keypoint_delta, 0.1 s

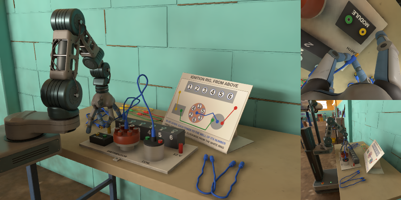R -222 477 1301, 3 100 2, -74 1 67, 10, tips 0 -12 155, 99 0 155, 0 16 157, -101 0 155. Base. Camera 529, -1 27 96, 100 2 0

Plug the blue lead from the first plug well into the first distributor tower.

R498506498493500508507500496t500516491i499500500m500472482r502500501 B500500500
